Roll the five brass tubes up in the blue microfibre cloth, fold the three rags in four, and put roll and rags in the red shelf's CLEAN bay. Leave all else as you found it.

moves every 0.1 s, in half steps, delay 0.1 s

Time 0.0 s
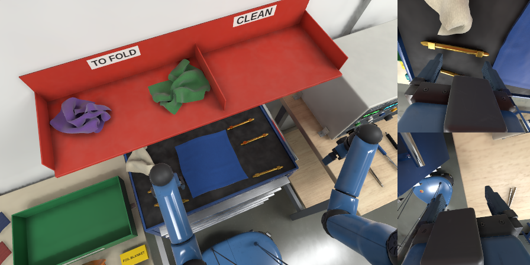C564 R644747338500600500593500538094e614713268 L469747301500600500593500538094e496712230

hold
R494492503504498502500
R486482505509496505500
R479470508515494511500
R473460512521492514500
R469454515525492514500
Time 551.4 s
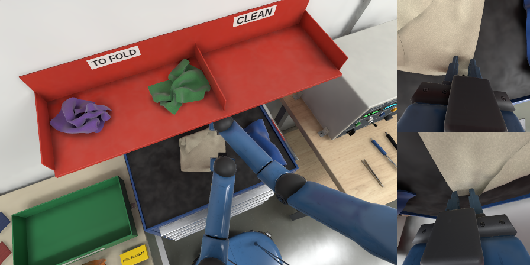C564 R520747379498589546400500497026e570685290 L521748333500591540600500499026e509700231

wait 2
R500500500500500500497 L500504500500500500497
hold
R498500500
L498504500500500500497
R500500500500500500497 L498504498500500500497
R500500500
R500500500500500500497 L500504500498500500497
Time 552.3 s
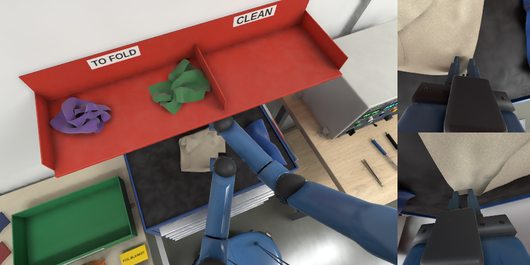C564 R520747379498589546400500497020e570685290 L521748333501591541600500499021e509700230

hold
R500500500500500500497 L500504500500500500497
hold
R500500500500500500497 L498504498500500500497
hold
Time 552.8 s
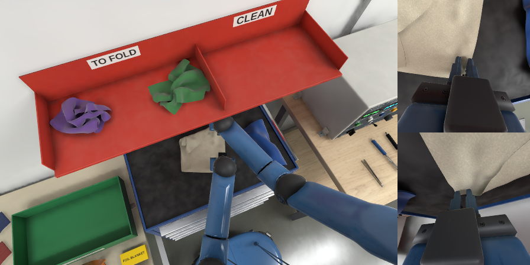C564 R520747379498589546400500497014e570685290 L521748333501591541600500499015e509700231

R500500502500500500497 L500504498498500502497
hold
R500500500500500500497 L500504500500500500497
hold
hold
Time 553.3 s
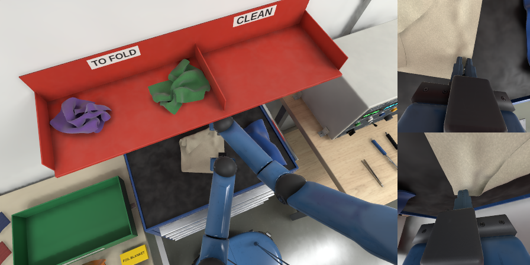C564 R520747379498589546400500497000e570685290 L521748333500591541600500499010e509700231

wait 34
R498500500
L498504500
R498500500
R498500502 L496504498
hold
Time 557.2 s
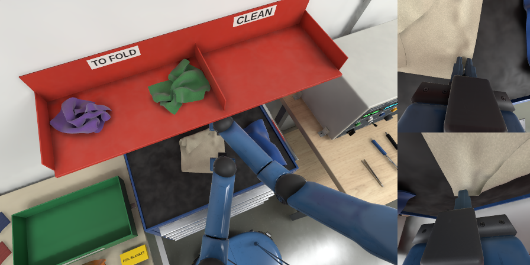C564 R520747378498589546400500497000e570685290 L521748333501591541600500499010e509700231

R498500500
L498504500
R498500500 L496504500
R498500500
hold
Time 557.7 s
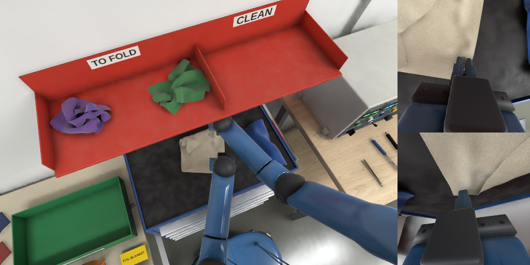C564 R520747379498589546400500497000e570685290 L521748333501591541600500499010e509700230

R498502500 L498504498
hold
L498504500
hold
R500500500
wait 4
R500488498490498499500
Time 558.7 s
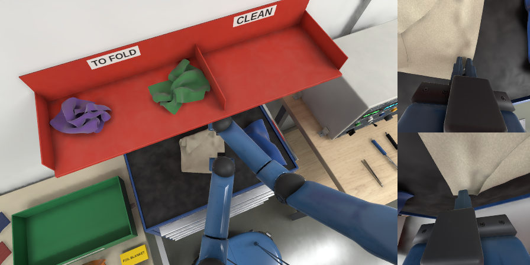C564 R519747379498589546400500497000e570684290 L520748333501591541600500499010e509700230

R499478494482498498500
R498482498486500499500
hold
R500498500
hold
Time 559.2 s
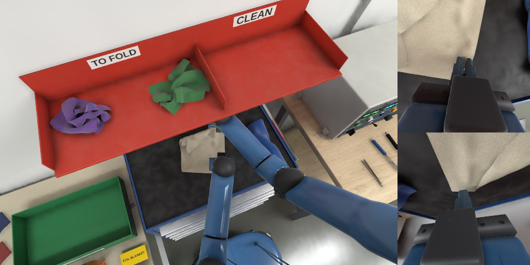C564 R519744378499593537400500496000e569682293 L520748333501591541600500499010e509700230

hold
R500502500496500500532
R500502498490500501500
R500504498484500499500
R502506496482500498500
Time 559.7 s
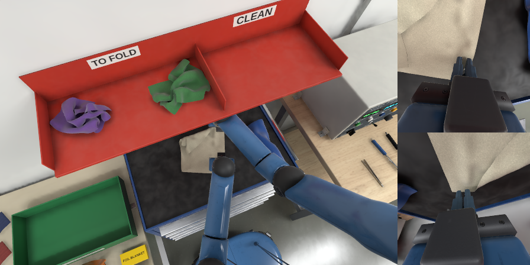C564 R519744377499595532400500496015e568681294 L520748333501591541600500499010e509700230

R500504496480500500500
R499504494480500500500
R500502496484500499500
R500502498488500499500
hold
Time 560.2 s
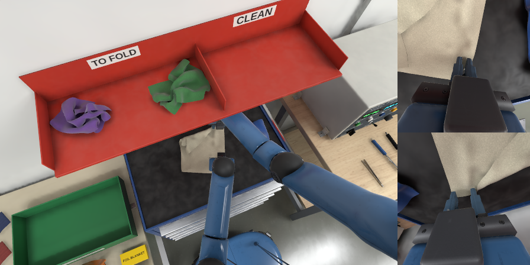C564 R519745376500599516400500496032e565672302 L520748333501591541600500499010e509700230

R500500500498500500500
hold
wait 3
R500500498
R500504498
R500510498500500502500
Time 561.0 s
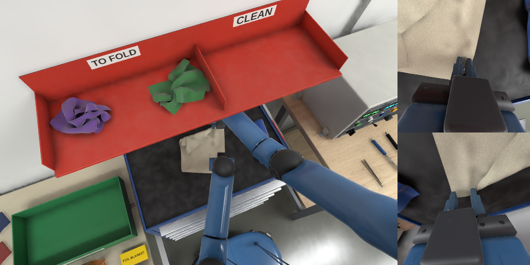C564 R519746376500599514400500496032e564670304 L520748333501591541600500499010e509700230

R500510500
R500510500
R500506500
R500504500
hold
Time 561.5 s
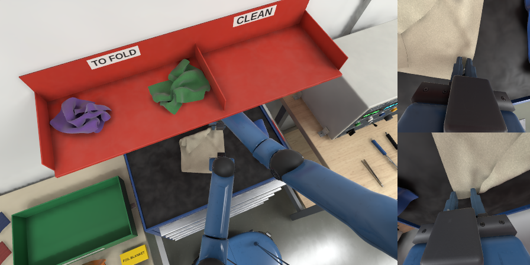C564 R519748376499599514400499496032e565670304 L520748333501591541600500499010e509700230

hold
R500502500
hold
R498504502
hold
R500506500
hold
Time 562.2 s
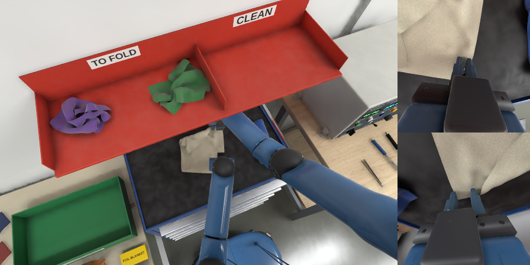C564 R519748376499599514400499496032e564670304 L520748333501591541600500499010e509700230

hold
hold
R500506500500500500497
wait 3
R500508500498500500497
hold
R500506500500500500497
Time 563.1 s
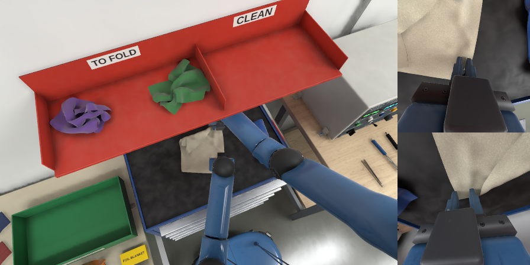C564 R519748376499599514400500496027e564669305 L520748333500591541600500499010e509700230

hold
R500506500500500500497
hold
R500506500500500502497
hold
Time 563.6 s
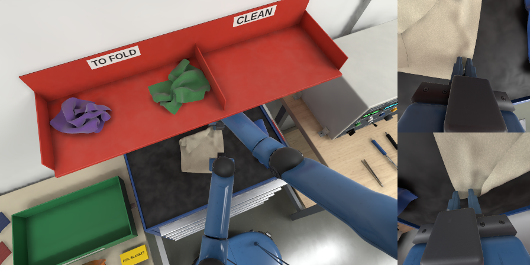C564 R519748376500599514400500496022e564669305 L520748333500591541600500499010e509700230

R500506500500500500497
hold
R498504500500500500497
hold
R500504500500500500497
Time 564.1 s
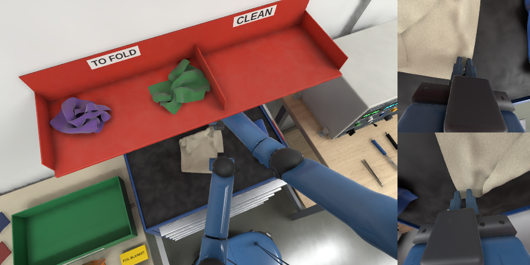C564 R519748376499599514400500496015e564669305 L520748333500591541600500499010e509700230

hold
R500504498500500500497
hold
R500504500500500500497
hold
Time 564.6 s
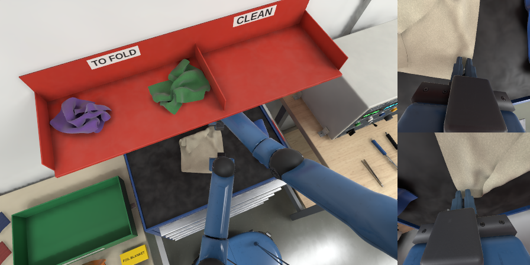C564 R519748376499599514400500496009e564670304 L520748333501591541600500499010e509700230

R500504500500500500497
hold
hold
R502506500
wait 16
R502494500502500500536 L498500500498502500496
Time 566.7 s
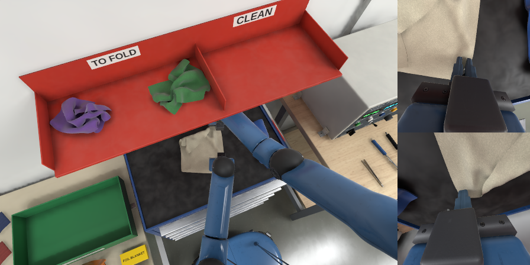C564 R519748376499599514400499496000e564670304 L520748333501591541600500499010e509700230

R502482500506500499500 L498496498498504500500
R502474502512500499500 L500488498500504500500
R508474499514502501500 L500482496502506500500
R515476491511508507500 L497476494502510500497
R519480486507516513500 L497474492504514500500
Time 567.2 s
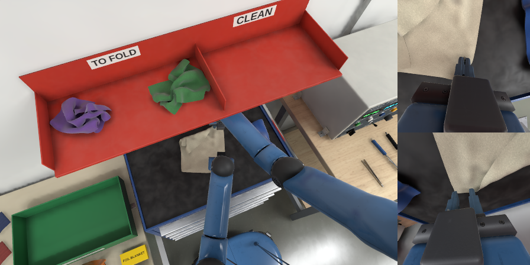C564 R520744376499598521400500497033e567677299 L520745333502591540600500495002e508701230

R525484486504520520500 L497472492504516500500
R527486486502520522500 L497474492504516500500
R529486485500520522500 L497474492504516500500
R529484485500522522500 L497474492504516500500
R527484484502522522500 L497472492506516497500
